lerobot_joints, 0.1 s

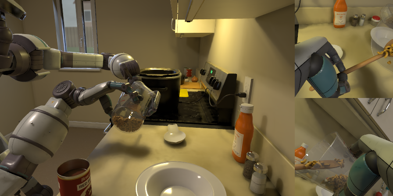R joints 57 28 -47 138 -42 -93 54, 666 -121 185, 78 -25 -57, 54 -20 82, 101, tips 20 -1 153, 30 123 155, 6 119 154. L joints 108 57 -86 119 69 -48 79, 679 65 99, -15 -57 -81, -99 6 14, 0, tips 25 -44 133, 27 -68 135, 9 -55 79. Torso joints 446. Camera 820 -718 393, -14 96 -26, 99 15 0
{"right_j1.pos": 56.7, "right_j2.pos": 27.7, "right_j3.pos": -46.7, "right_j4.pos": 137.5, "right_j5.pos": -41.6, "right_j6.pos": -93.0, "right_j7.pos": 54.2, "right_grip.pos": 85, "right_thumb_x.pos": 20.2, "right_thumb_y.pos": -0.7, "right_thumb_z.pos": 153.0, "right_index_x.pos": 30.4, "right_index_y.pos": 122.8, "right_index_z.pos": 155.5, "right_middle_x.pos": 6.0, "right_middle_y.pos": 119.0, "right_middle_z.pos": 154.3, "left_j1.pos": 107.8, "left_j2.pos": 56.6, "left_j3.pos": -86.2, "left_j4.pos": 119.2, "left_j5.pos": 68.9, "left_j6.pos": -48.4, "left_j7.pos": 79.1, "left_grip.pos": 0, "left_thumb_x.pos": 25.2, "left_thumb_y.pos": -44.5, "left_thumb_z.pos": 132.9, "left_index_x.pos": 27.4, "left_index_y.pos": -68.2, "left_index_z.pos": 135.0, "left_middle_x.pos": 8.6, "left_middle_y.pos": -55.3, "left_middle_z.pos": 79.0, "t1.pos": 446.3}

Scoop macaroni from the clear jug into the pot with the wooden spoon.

{"right_j1.pos": 56.0, "right_j2.pos": 26.7, "right_j3.pos": -45.4, "right_j4.pos": 137.6, "right_j5.pos": -41.1, "right_j6.pos": -93.5, "right_j7.pos": 56.2, "right_grip.pos": 72, "right_thumb_x.pos": 22.7, "right_thumb_y.pos": 29.4, "right_thumb_z.pos": 153.1, "right_index_x.pos": 29.6, "right_index_y.pos": 107.7, "right_index_z.pos": 158.2, "right_middle_x.pos": 5.9, "right_middle_y.pos": 107.7, "right_middle_z.pos": 154.7, "left_j1.pos": 109.6, "left_j2.pos": 58.1, "left_j3.pos": -86.7, "left_j4.pos": 119.4, "left_j5.pos": 71.5, "left_j6.pos": -48.8, "left_j7.pos": 77.0, "left_grip.pos": 0, "left_thumb_x.pos": 28.5, "left_thumb_y.pos": -60.5, "left_thumb_z.pos": 125.8, "left_index_x.pos": 31.7, "left_index_y.pos": -50.4, "left_index_z.pos": 122.2, "left_middle_x.pos": 8.6, "left_middle_y.pos": -55.4, "left_middle_z.pos": 79.5, "t1.pos": 446.1}
